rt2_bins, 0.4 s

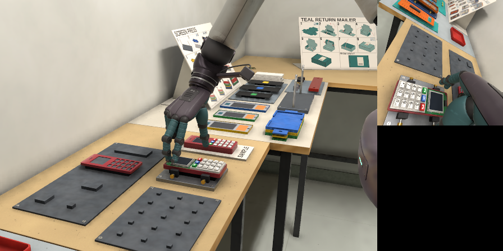R 497 -83 53, 0 0 -100, 33 94 0, 96, tips 15 -11 123, 24 104 125, 6 103 126, -10 40 66, -21 38 59. Base. Camera 195 695 385, 35 -88 -31, -93 -37 1

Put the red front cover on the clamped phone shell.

0 144 134 129 128 128 140 58 128 141 129 128 116 129 128 117 128 128 128 128 128 128 128 128 128 128
